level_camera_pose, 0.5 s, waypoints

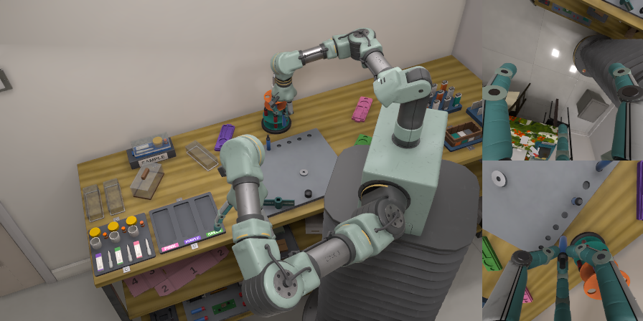R 67 1263 1427, 0 100 0, -45 0 89, 11, tips 0 -13 146, 12 7 145, -11 6 146. L -57 966 699, 0 100 0, 36 0 93, 142, tips 0 82 147, 71 -41 147, -71 -41 147. Base. Camera 1429, -6 73 68, 100 8 0
R517816607500600500455500589011t500500500i500500500m500500500 L486741425500600500536500593142t500500500i500500500m500500500 B500500500

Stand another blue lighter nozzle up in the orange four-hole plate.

R525802616500600500424500565000t500510495i486493492m513492492
